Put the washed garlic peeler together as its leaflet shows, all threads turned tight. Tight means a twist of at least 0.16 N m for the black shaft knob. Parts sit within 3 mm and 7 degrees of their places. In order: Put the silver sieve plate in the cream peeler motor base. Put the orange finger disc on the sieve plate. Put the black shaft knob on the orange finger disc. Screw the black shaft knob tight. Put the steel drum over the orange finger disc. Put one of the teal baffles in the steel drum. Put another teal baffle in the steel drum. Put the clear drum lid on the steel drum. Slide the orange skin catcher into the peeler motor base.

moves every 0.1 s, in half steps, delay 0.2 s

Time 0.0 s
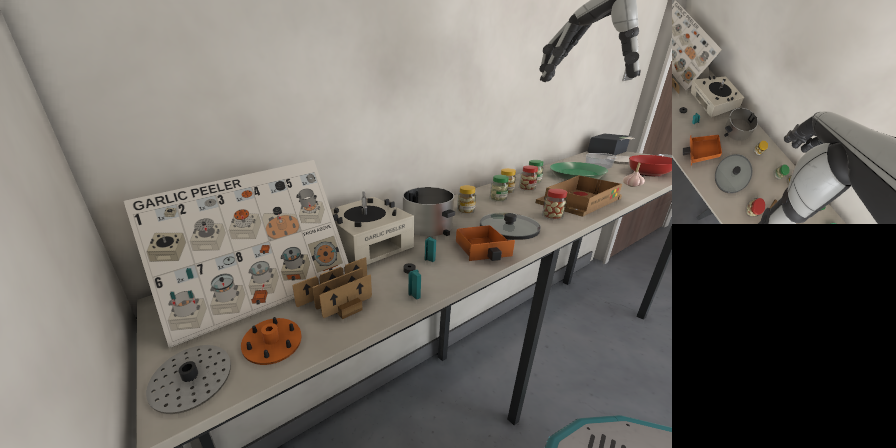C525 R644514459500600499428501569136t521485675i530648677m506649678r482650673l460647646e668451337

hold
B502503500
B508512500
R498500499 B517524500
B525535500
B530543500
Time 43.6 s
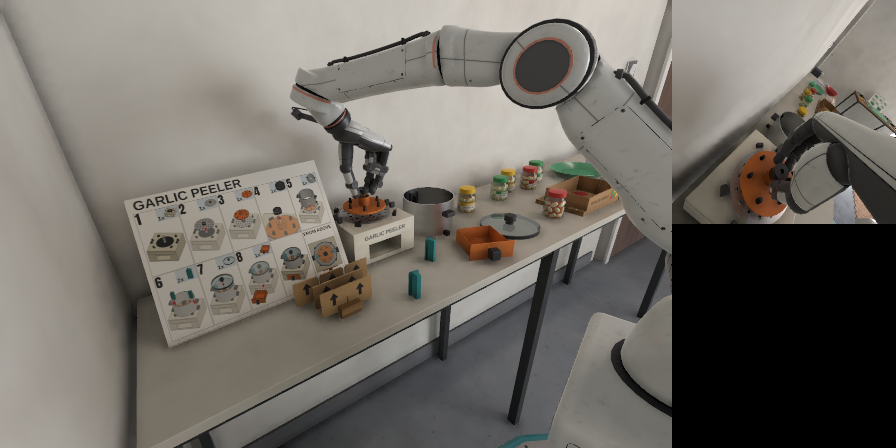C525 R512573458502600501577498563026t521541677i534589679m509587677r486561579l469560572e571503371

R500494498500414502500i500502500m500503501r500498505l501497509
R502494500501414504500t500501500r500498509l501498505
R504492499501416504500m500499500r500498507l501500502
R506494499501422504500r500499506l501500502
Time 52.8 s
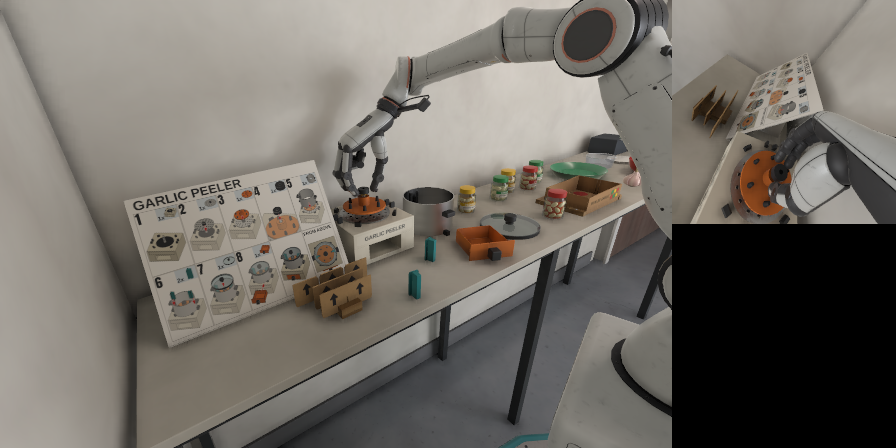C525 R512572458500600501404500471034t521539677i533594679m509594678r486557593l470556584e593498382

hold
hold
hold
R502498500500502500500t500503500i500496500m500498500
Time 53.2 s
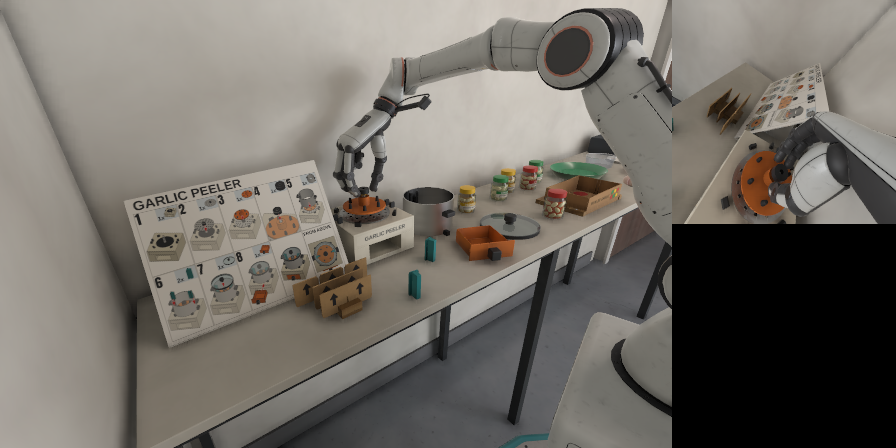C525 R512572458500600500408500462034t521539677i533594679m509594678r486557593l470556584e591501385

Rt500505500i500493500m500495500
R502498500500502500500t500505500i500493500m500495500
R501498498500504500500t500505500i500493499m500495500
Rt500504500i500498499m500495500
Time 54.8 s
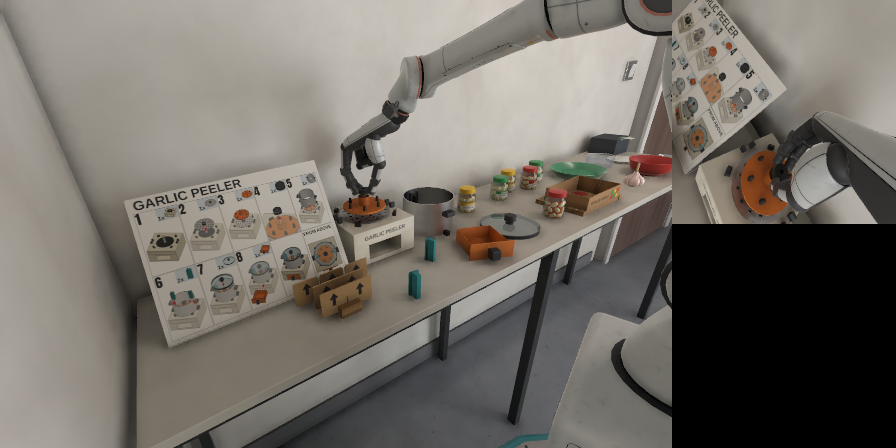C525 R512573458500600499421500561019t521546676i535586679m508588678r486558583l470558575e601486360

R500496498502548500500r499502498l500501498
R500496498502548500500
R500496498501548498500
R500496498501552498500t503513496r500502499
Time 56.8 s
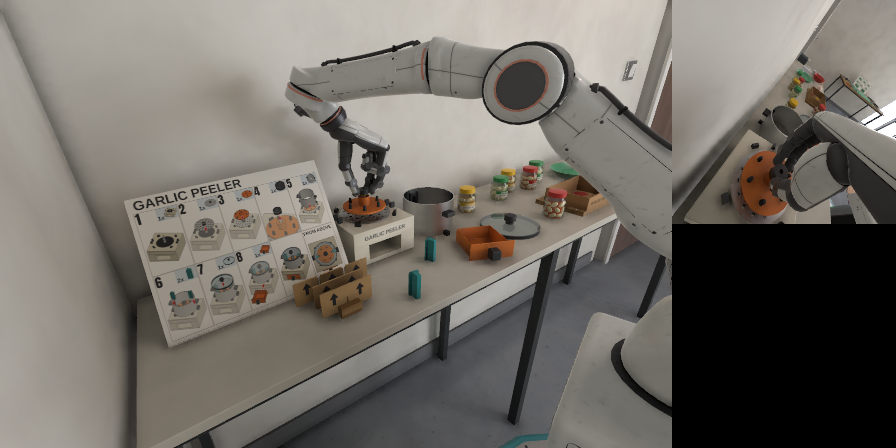C525 R511572458500600500589500545019t522546676i534586679m508587677r486561580l469559573e566510376

R501498498500496500500t500499500i500501500m500501500
R501498498500492500500t500499500m500501500
R501496498500472500500t500498500i499502500m500502500
R502498500500448500500t500497500i499502500m500503500
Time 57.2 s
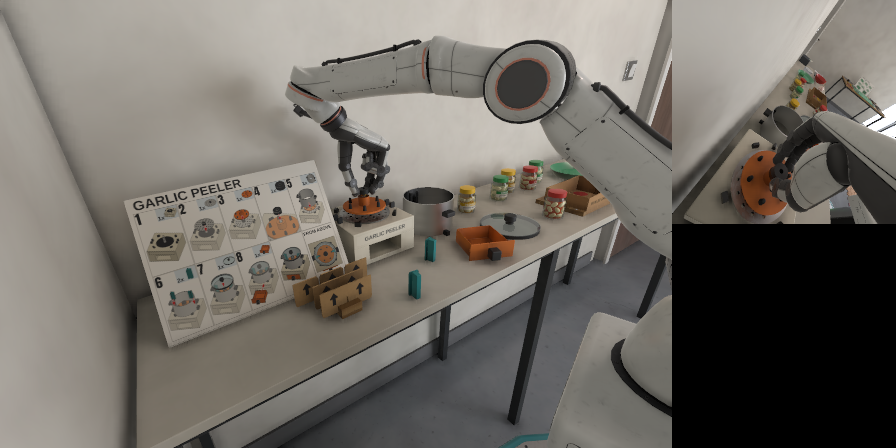C525 R511572458500600500588500547022t522545677i534588679m508588678r486561580l469559573e567509375

R501496498500432502500t500494500i500507500m500506500r500499502l500499502
R501496498500424502500i500506499l501497504
R503496497502420501500i500504499m500502500r500497508l501497507
R504498499503416503500t499500500r500498505l501499505
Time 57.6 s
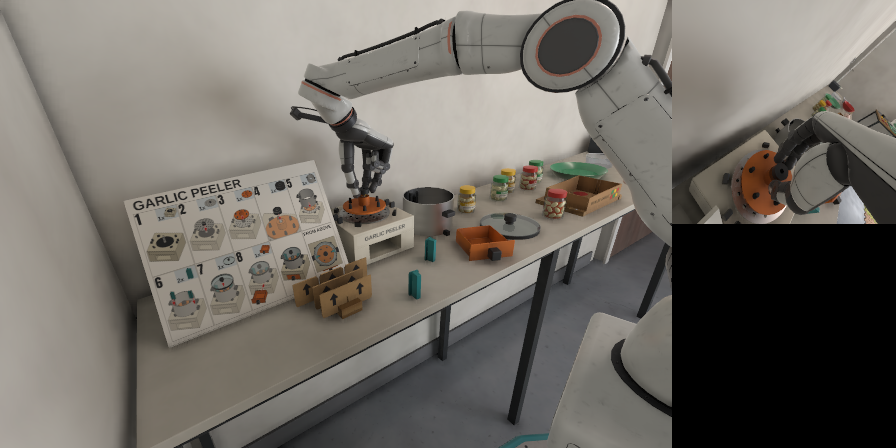C525 R511572458501600499556500583033t522539677i534594679m508594678r486560582l469558574e579496366

R504496499503414503500i500499500l500499503
R506496499501418504500m501500500r500500503l500500502
R504496499501422504500l500500502
R504496501503432503500r500500503l501500502
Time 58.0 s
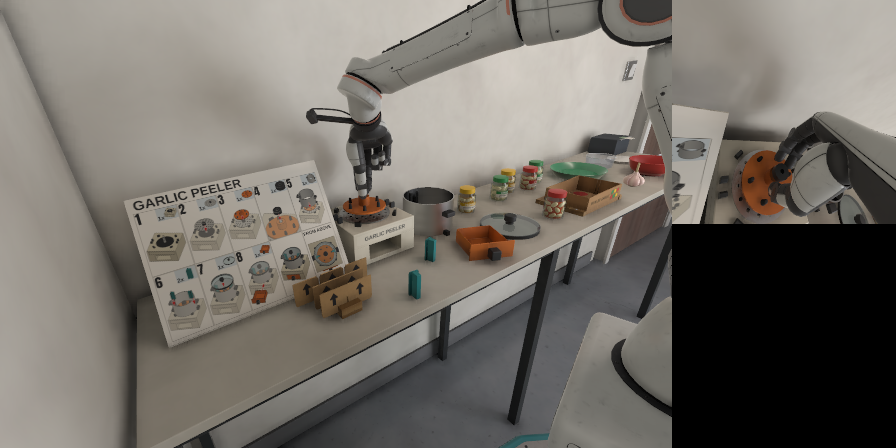C525 R512573457501600499504501600034t521539677i534594678m508594678r486558587l469556580e590488359

R504496501503444503500r500500503l501500502
R504496499500450502500r500500503l501500503
R504496501500452502500r500500503
R504496501500452502500r500499502
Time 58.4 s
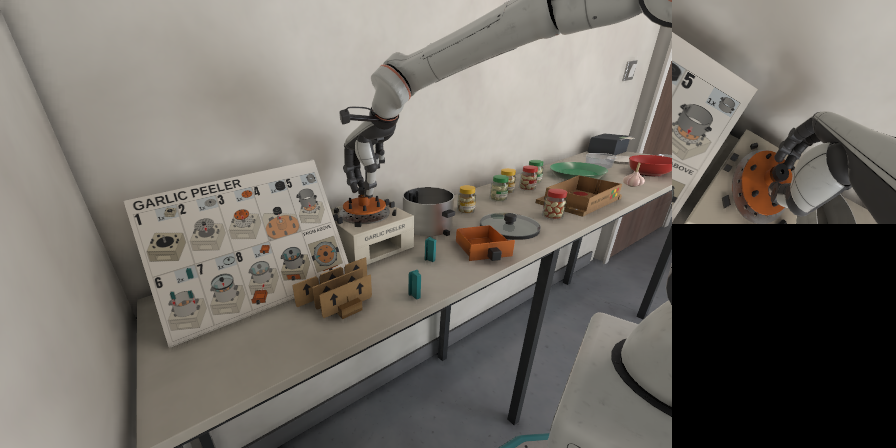C525 R512573457501600500456501590033t521539677i534594678m509594678r486558591l470556582e599485356

R504498501499452502500
R504498501499454502500
R502498501500456502500
R502498501500452502500
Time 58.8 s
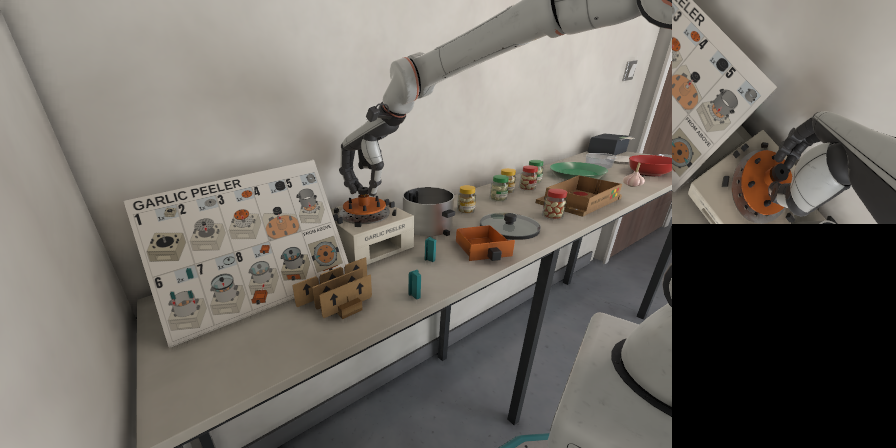C525 R512573457502600500427501568033t521539677i534594678m509594678r486557594l470556584e601485358

R502498501499446502500
R502496501499444502500
R502498501499442502500
R502500501498434500500
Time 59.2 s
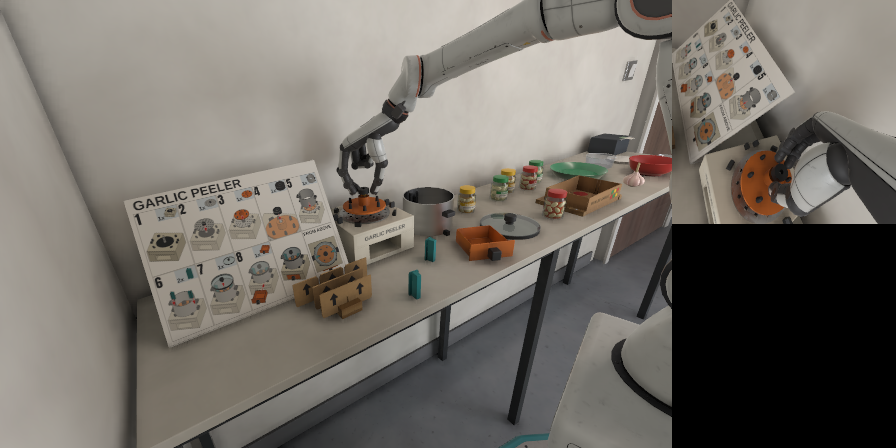C525 R512572458501600501407500536033t521539677i534594678m509594678r486557594l470556584e600487364

R502500500498426500500
R502500500498430500500
R502500500496440499500
R504500499496460499500
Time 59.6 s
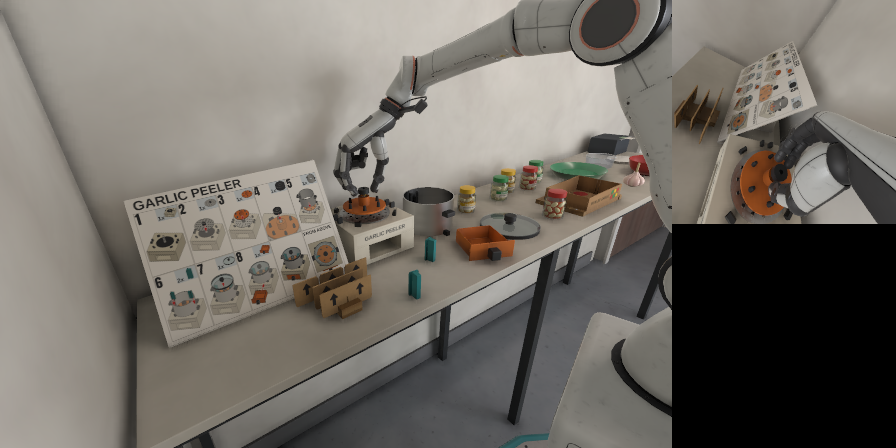C525 R512572458500600502401500486033t521539677i534594678m509594678r486557594l470556584e596493376

R502500500498482500500
R502498500
hold
hold
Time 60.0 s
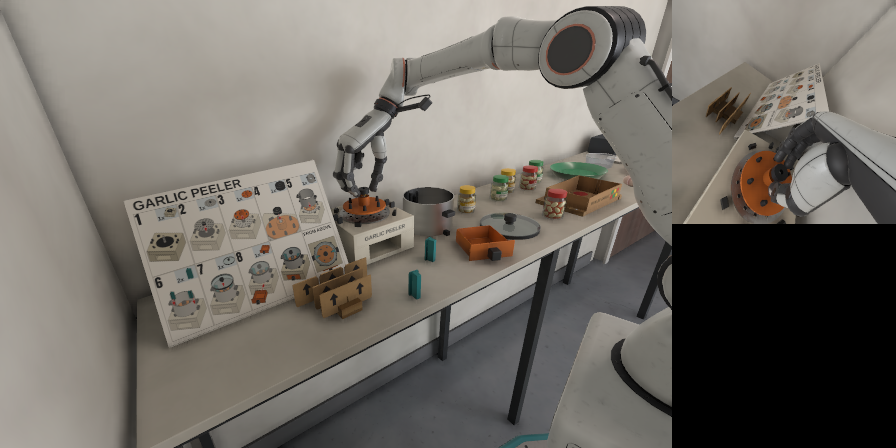C525 R512572458499600501408500462033t521539677i534594678m509594678r486557594l470556584e592500385

hold
Rt500503500i500497500m500497500
R501498498500502498500t500505500i500495500m500495500
R501498498500504498500t500505500i500495500
R501498498500504500500t500504500i500495500m500495500
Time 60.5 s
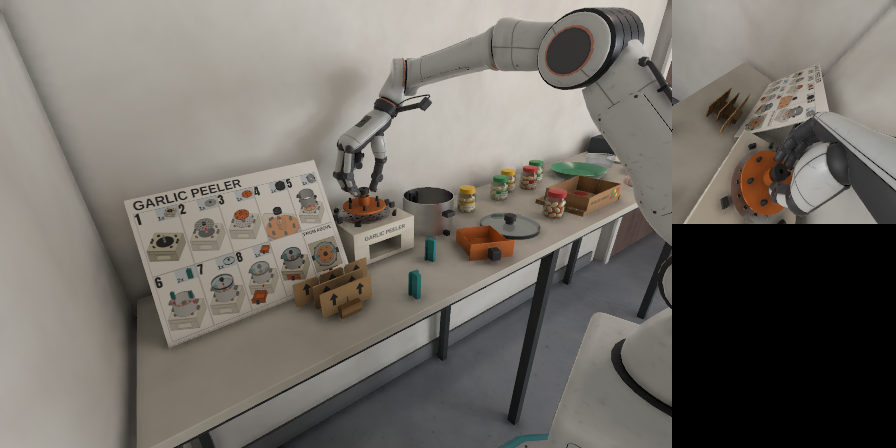C525 R512572458499600500407500462032t521540677i534593678m509593678r486557594l470556584e591501385

Rt500504500i500495500m500495500
R502498500500506500500t500499500i500495500m499500500
R502498500500528500500t501504499i500498499m500498499
R504498499500552502500t501509497i499497498m500496498r500501497l500500497
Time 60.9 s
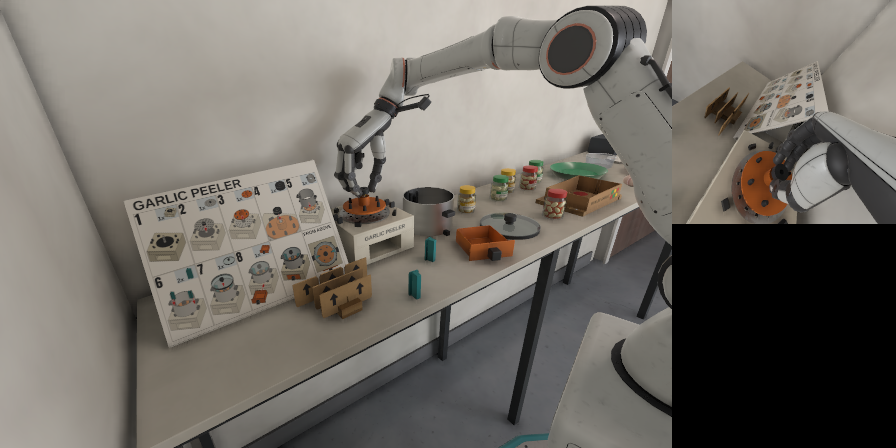C525 R512572458500600500407500464022t521544677i534587678m509588678r486557594l470556584e592500385

R504496499502568501500t502515496i498495498m500494498r500500496l501500496
R501496498502574501500t502514496i498493498m499493497r500500496l501501496
R501496498502572501500r499500496l501501496
R501496498502562501500i499492498r499500496
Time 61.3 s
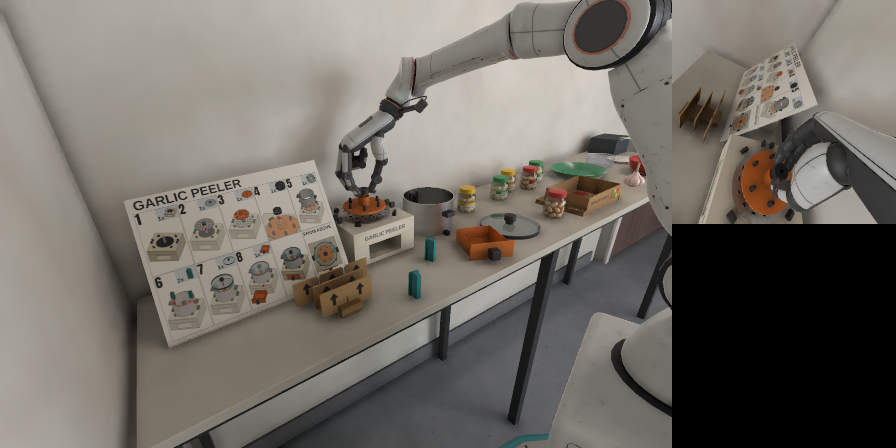C525 R512573458500600499400500497020t521546676i534587678m509588678r486557591l470556582e596493376

R500494498502554500500r500501496l500501497
R500494498502550500500r500501496l500501497
R501496498502550500500
R501496498502548500500r500501496l500501497
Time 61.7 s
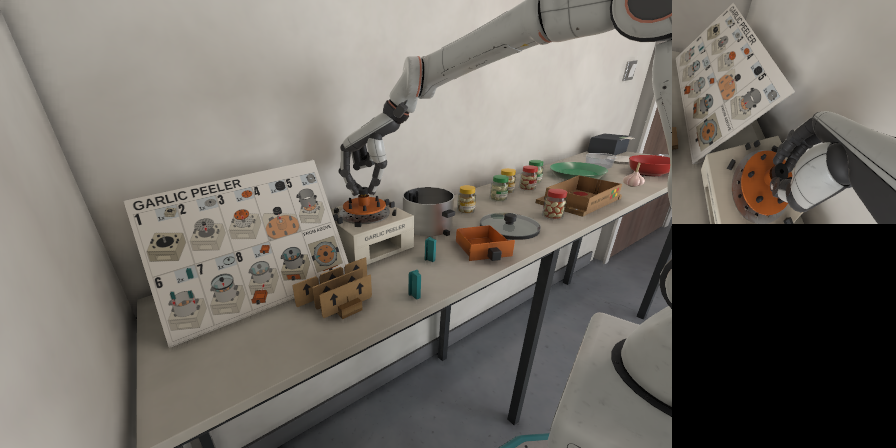C525 R512573458500600499410501544019t521546676i534587678m508587677r486557586l470557577e600487364

R501496498502548500500
R501496498502548500500
R500496498502548500500t501513496r499502498l500501498
R499496496501548498500
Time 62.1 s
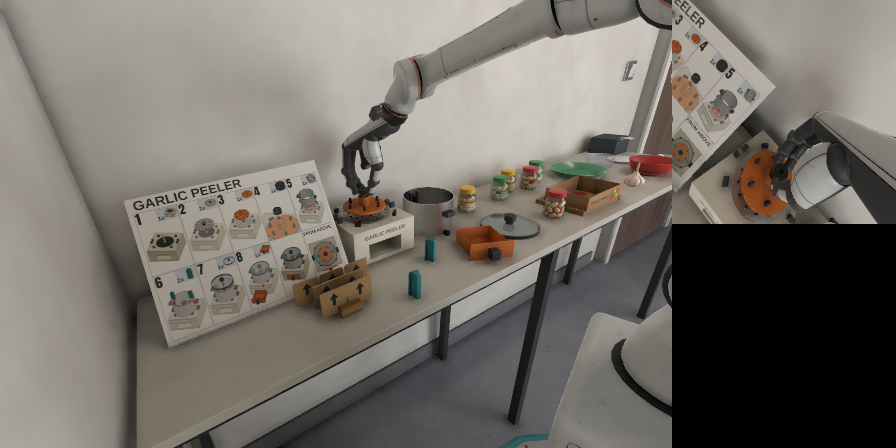C525 R512573458500600499432501574019t521546676i534587678m508587677r486558582l469559574e601485358

R500496498501550498500
R500496498501552498500
R501496498500562498500
R500496498500572498500
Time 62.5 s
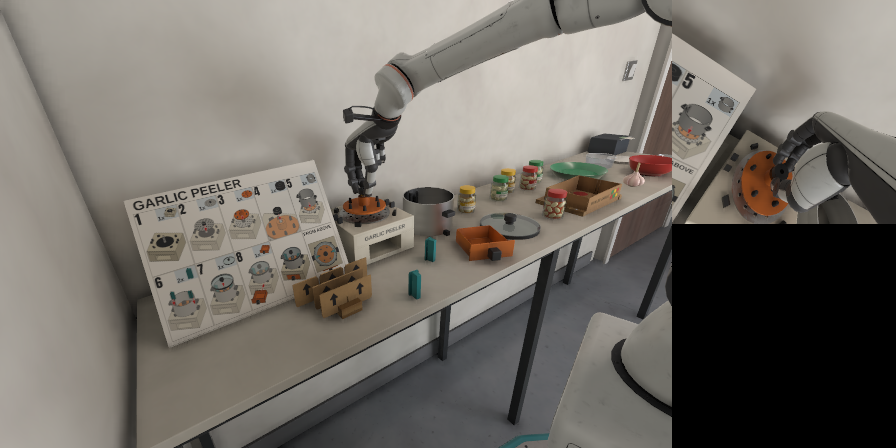C525 R512573458499600499463500593019t520546676i534586678m508587677r486560580l469560572e599485356

R500496498500580498500
R500496498500584498500
R500496498500584498500
R500496498497582497500
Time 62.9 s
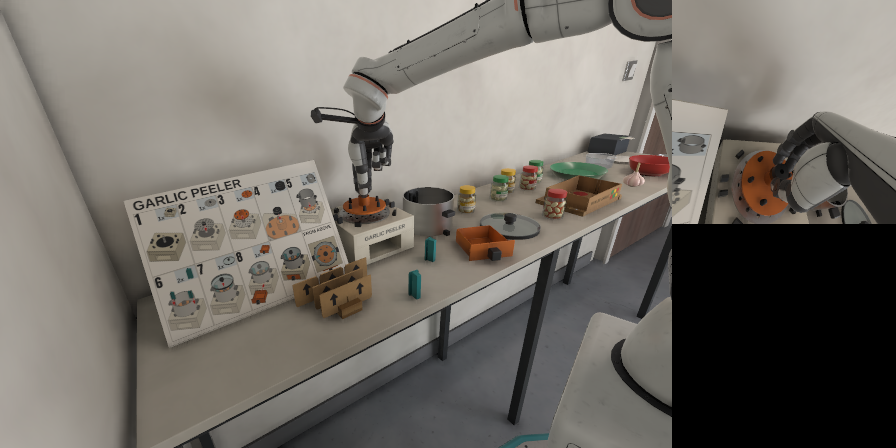C525 R512573458499600500515500599019t520546676i534586678m508587677r486560580l469560572e591488359

R501496498497580497500
R502496500498574499500
R501496498498562499500
R501498498496542499500
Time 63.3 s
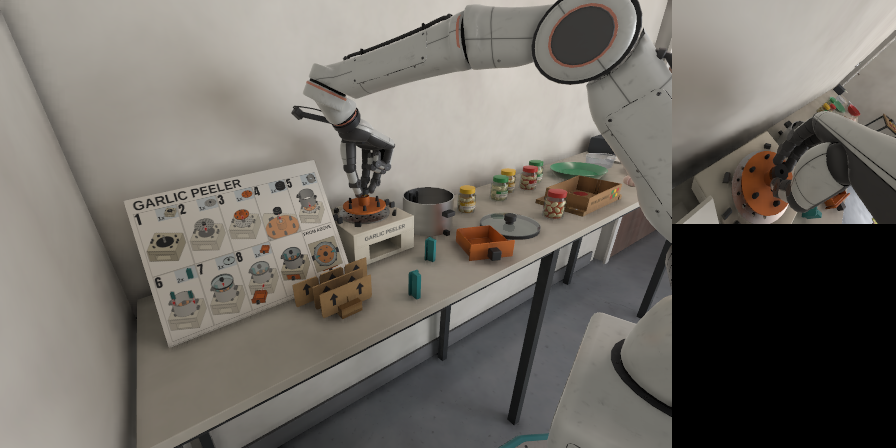C525 R512572458499600501570500571019t521546676i534586678m508587677r486560580l469560572e575499368

R501498498496520499500
hold
Rt502508498i498494498m500497499r500501499
Rt502510498m500496499
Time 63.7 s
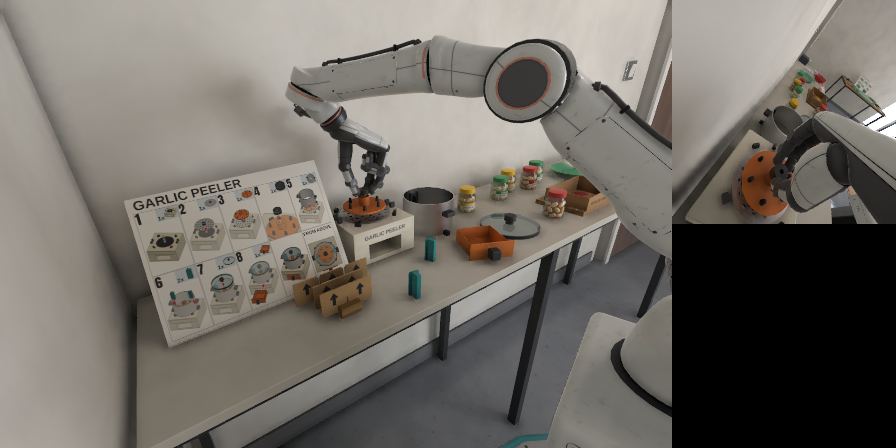C525 R511572458500600500589500545019t521546676i534587678m508587677r486560580l469560572e567509375

Rt501505499i499497499m500498499
R501498498500498500500t499500500i500499500m500499500r500499500
Rt499499500i501500500m500501500
R501498498500498500500t500499500i500501500m500502500
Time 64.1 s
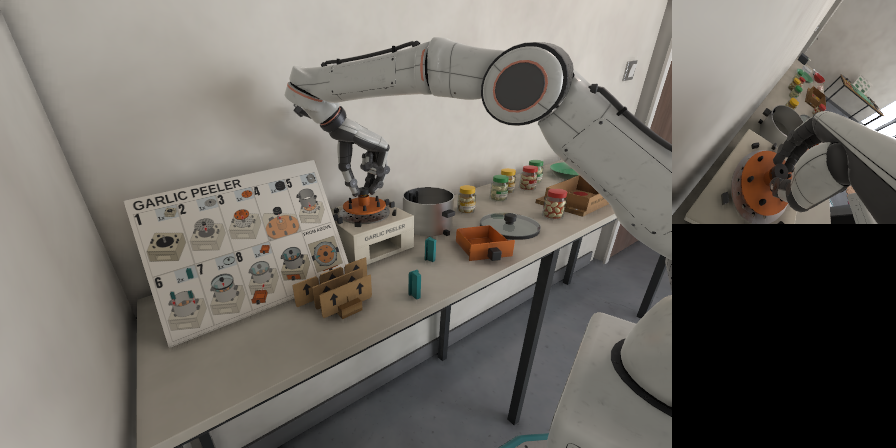C525 R511572458500600500589500545020t521546676i534587678m508587678r486561579l469560572e566510376

R503498497500482500500t500498500i500502500m500502500
R503498497500458500500t500497500i500503500m500503500
R503496497500438502500t500495500i500506500m500505500r500498503l501498505
R502496500500428502500r500498509l500498504
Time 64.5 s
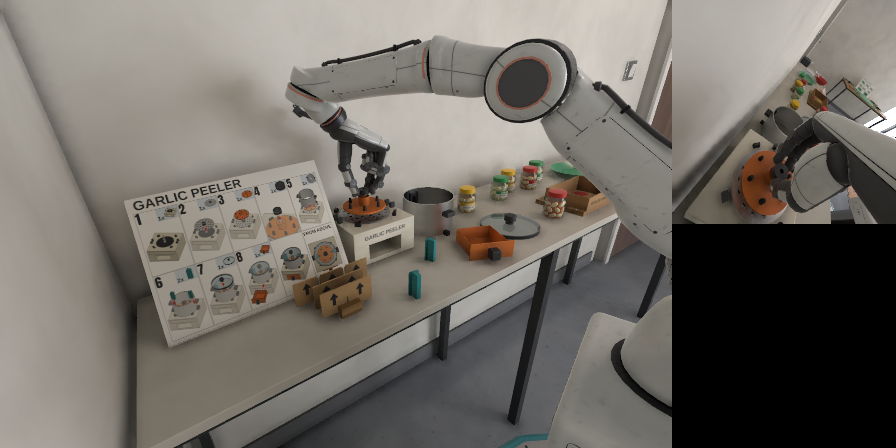C525 R511573458501600500586499550024t521544676i534589679m508589678r486560579l469560572e568508374

R501496498500422502500i499502499r500499507l501497508
R503498497500416502500m501501500r500499504l500499505
R504498499503412503500r500500503l500500504
R504496499503416503500r500500503l501500502
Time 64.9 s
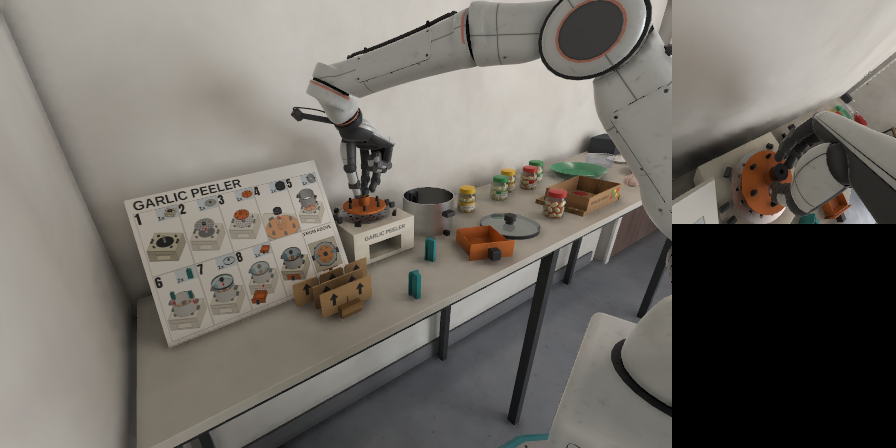C525 R511573458501600499550500586033t521540676i534594678m508594678r486558587l469557577e580495365

R503496497501420504500r500500503l501500502
R504496499501426504500r500500503l501500502
R506496501503438503500r500500503l500500502
R504496501503448503500r500500503
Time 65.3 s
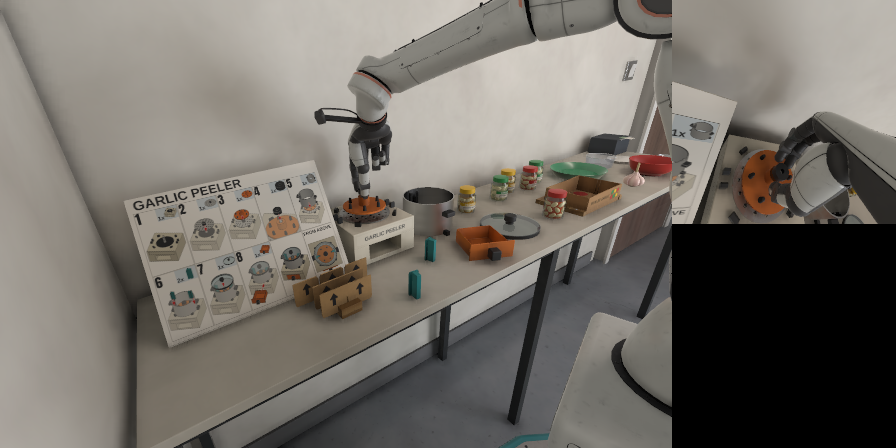C525 R512573457501600499488501599033t521539676i534594678m509594678r486557590l469556582e595486358

R504496501500452502500l501499501
R504496501500452502500l501499501
R504498501500452502500
R504498501499454502500
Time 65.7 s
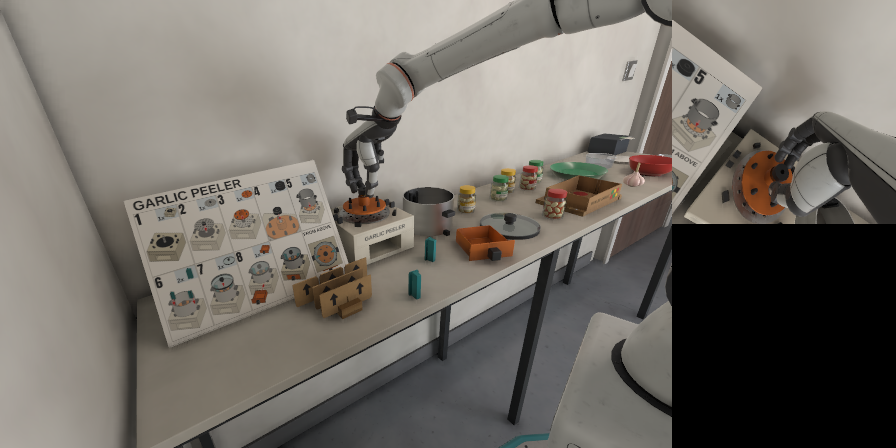C525 R512573457502600500448501585033t521539676i534594678m509594678r486557594l469556584e600485357

R502498501499454502500
R502498501499454502500
R502498501499450502500
R502498501499446502500
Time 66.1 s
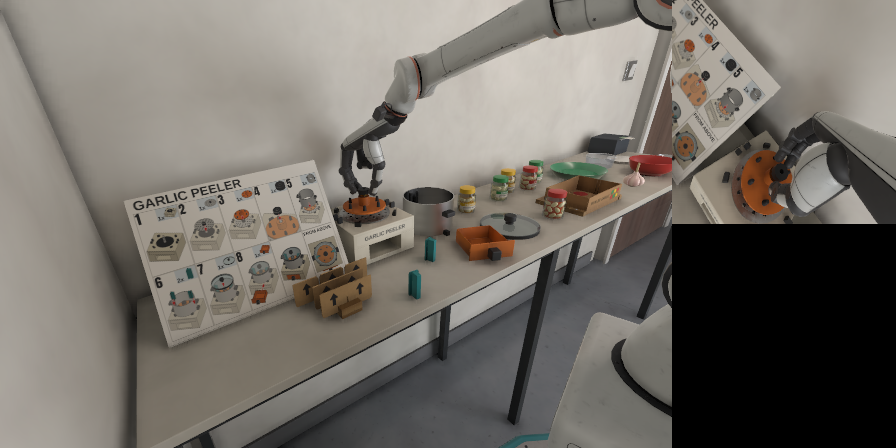C525 R512572458501600500421501562033t521539676i534594678m509594678r486557594l470555585e601486360

R502498501499444502500
R502500500499438502500
R502500500498428500500
R502500501498426500500
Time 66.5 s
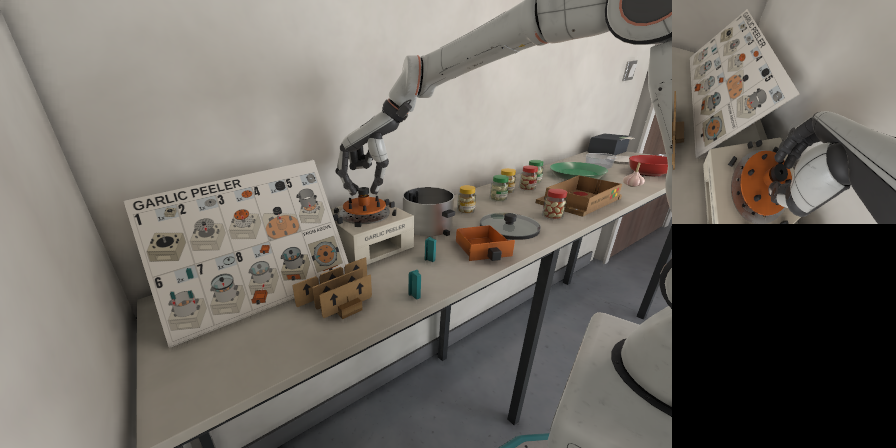C525 R512572458501600501404500527033t521539676i534594678m509594678r486557594l470555585e599489368

R502500501498434500500
R502500500498448500500
R502498500498472499500
R504498499498490499500
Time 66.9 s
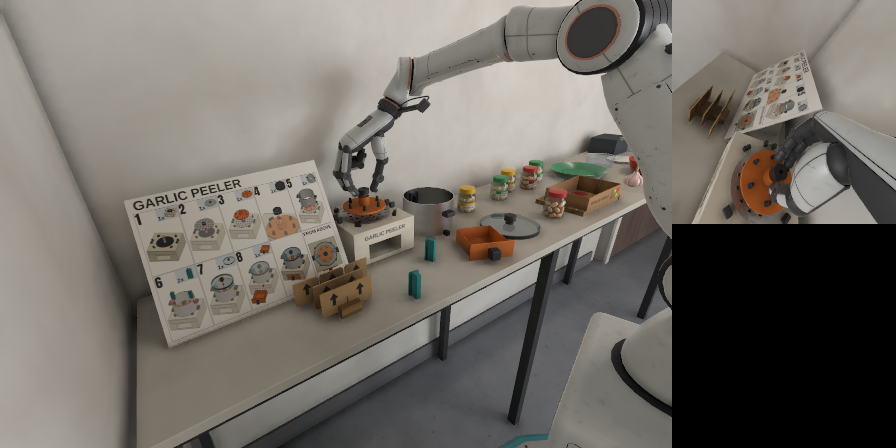C525 R512572458500600501403500474033t521539676i534594678m509594678r486557594l470555585e593497381

hold
R502500500
R500500500498502500500t500503500i500498500m500497500
Rt500504500i500497500m500495500
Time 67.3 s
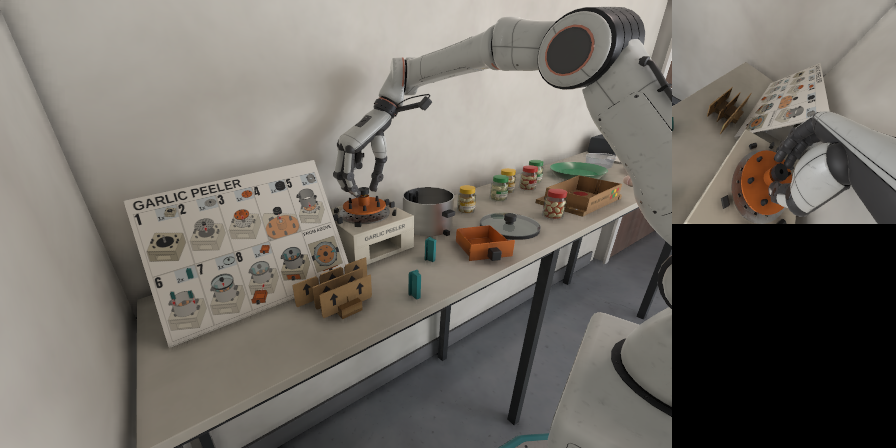C525 R512572458500600501408500462033t521539676i534594678m509594678r486557594l470555585e591501385

R501498498500502500500t500504500i500497500
R501498498500504500500t500504500i500497500m500495500
Rt500503500i500497500m500495500
R502498500500502500500t501500500i500497500m500495500
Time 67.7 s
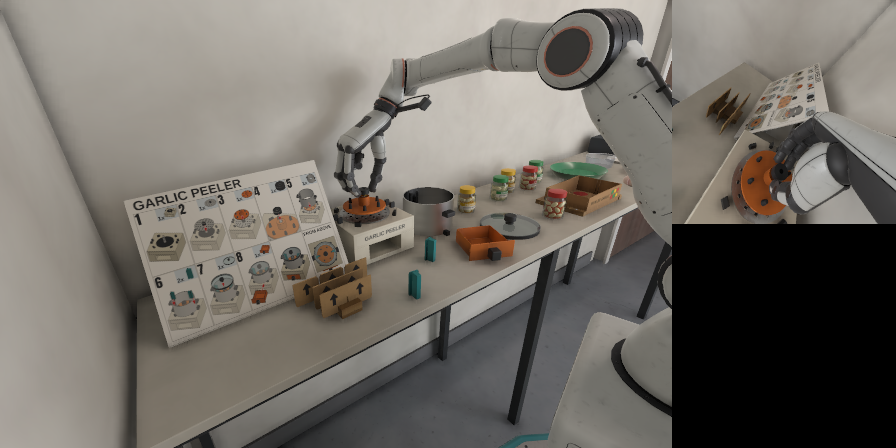C525 R512573458500600500407500463026t521543676i534591678m509590678r486557594l470555585e591501385

R502498500500508500500t500499500i500496501m500501500
R502498500500532500500t500503499i499500500m500498499
R503498497500554500500t501510498i499498499m499495498r500500497l500500497
R503496497502568501500t502515496i499495497m499492497r500500496l501500496
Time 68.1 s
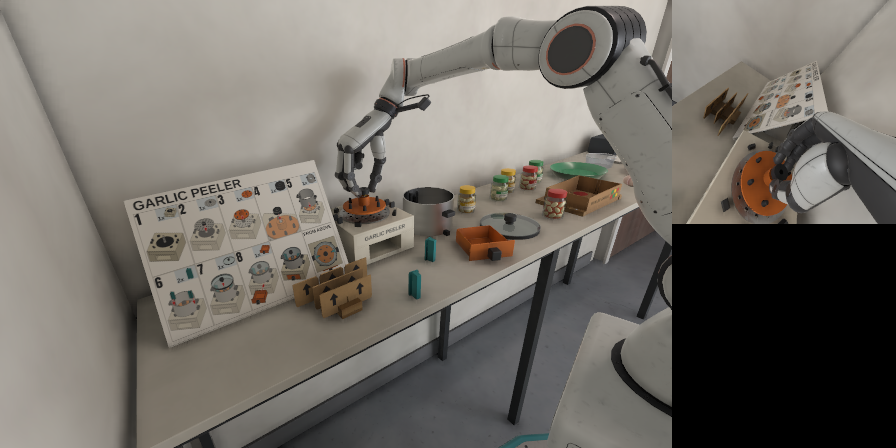C525 R512573458500600500406500466023t521543677i534588678m509587679r486557594l470555585e592500385

R501496498502574501500t503514496i499493498r500500496
R501496496502570501500m500492497r500500496l501501496
R499494496502560501500t502513497r500500496
R499494496502552500500i499493498r500500496l501501497
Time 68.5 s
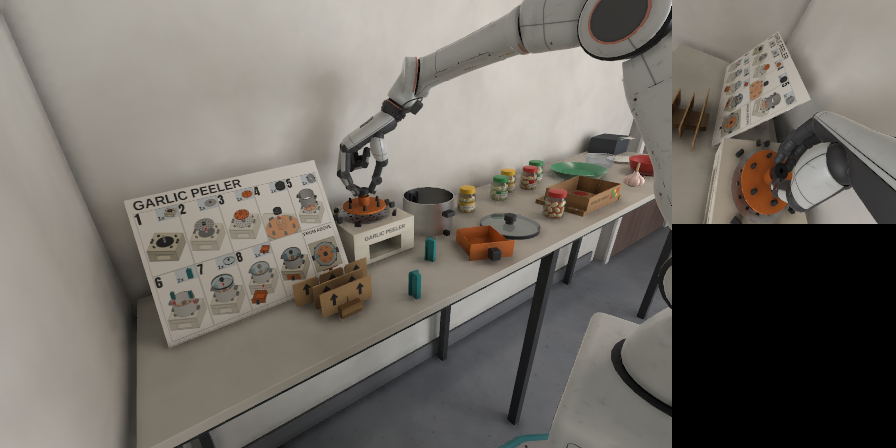C525 R512573458500600499401501513020t521546676i533589678m509587678r486557590l470556581e598491372

R499496496502552500500r500501496l500501497
R501496496502552500500
R501496496502548500500r499501496l500501497
R499496496502546500500
